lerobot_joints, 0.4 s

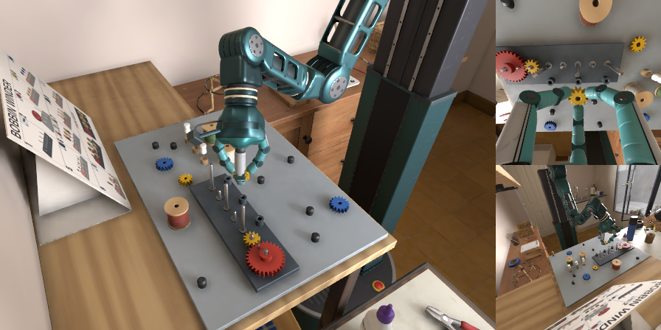R joints -5 19 107 31 -99 140, 490 93 1040, -1 0 -100, -53 -85 1, 26, tips 0 -22 150, 18 11 150, -18 11 150. Torso joints 820. Base. Camera 761 565 1537, -39 -64 -66, -86 51 1
{"j1.pos": -5.0, "j2.pos": 19.2, "j3.pos": 107.5, "j4.pos": 31.5, "j5.pos": -99.0, "j6.pos": 139.7, "grip.pos": 18, "thumb_x.pos": 0.0, "thumb_y.pos": -21.8, "thumb_z.pos": 150.4, "index_x.pos": 18.2, "index_y.pos": 10.5, "index_z.pos": 150.0, "middle_x.pos": -18.3, "middle_y.pos": 10.6, "middle_z.pos": 150.4, "t1.pos": 819.6, "forward.pos": 0.0, "left.pos": 0.0, "turn_left.pos": 0.0}

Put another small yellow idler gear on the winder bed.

{"j1.pos": -9.0, "j2.pos": 24.9, "j3.pos": 98.8, "j4.pos": 30.0, "j5.pos": -95.1, "j6.pos": 139.7, "grip.pos": 8, "thumb_x.pos": 0.0, "thumb_y.pos": -13.2, "thumb_z.pos": 146.8, "index_x.pos": 5.5, "index_y.pos": 2.7, "index_z.pos": 143.7, "middle_x.pos": -5.3, "middle_y.pos": 3.0, "middle_z.pos": 144.2, "t1.pos": 819.6, "forward.pos": -0.1, "left.pos": 0.0, "turn_left.pos": 0.0}
